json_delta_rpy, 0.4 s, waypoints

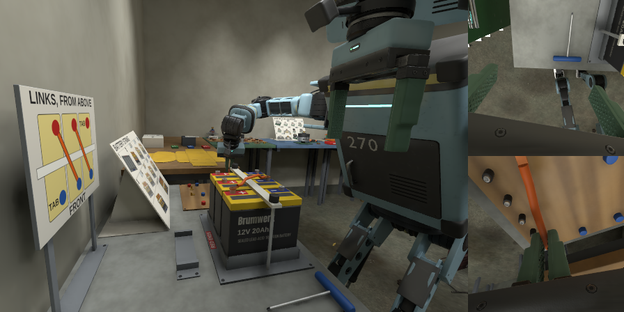R 349 -478 115, -12 -34 -93, 94 -35 1, 7. L 470 176 334, -1 0 -100, -34 -94 0, 110. Base. Camera 751 364 352, -44 -88 -19, -90 44 5

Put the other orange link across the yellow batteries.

{"right": {"position": {"x": 19.9, "y": 79.1, "z": 111.3}, "rotation": {"roll": 0.2, "pitch": 0.0, "yaw": -20.4}, "grip": 0.00}, "left": {"position": {"x": -0.1, "y": -0.1, "z": -0.2}}, "base": {"forward": 0.2, "left": 0.0, "turn_left": 0.0}}
